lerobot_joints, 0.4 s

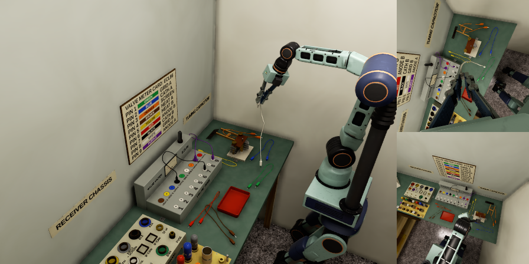R joints -23 -14 -26 106 -5 64 47, 438 -54 463, 38 0 -93, -70 -65 -29, 11. Torso joints 379. Base. Camera -104 1265 1226, 47 -68 -56, -83 -56 0
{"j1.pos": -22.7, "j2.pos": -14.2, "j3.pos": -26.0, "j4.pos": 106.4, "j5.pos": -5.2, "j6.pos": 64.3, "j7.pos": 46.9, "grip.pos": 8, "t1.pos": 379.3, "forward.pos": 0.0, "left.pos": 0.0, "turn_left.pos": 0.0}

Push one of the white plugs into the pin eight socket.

{"j1.pos": -24.5, "j2.pos": -14.6, "j3.pos": -25.5, "j4.pos": 123.7, "j5.pos": -7.0, "j6.pos": 43.9, "j7.pos": 37.8, "grip.pos": 0, "t1.pos": 379.3, "forward.pos": 0.0, "left.pos": 0.1, "turn_left.pos": 0.0}
